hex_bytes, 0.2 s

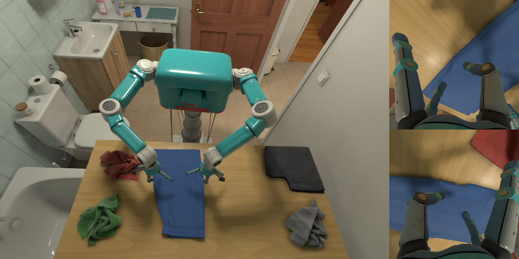R -166 962 368, 4 100 -1, 37 -1 93, 48, tips 0 -31 123, 96 0 109, 0 31 123, -96 0 108. L 95 953 367, -8 100 0, 2 0 -100, 48, tips 0 30 123, 93 0 111, 0 -31 123, -95 0 110. Base. Camera 1881, 4 82 57, 100 -4 0

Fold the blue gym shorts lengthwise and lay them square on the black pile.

7C97F38747F87AF6989E880080080080080080080080080080080080079F81D8997EF7E98029D280080080081B8007E9800800800800800800800800800
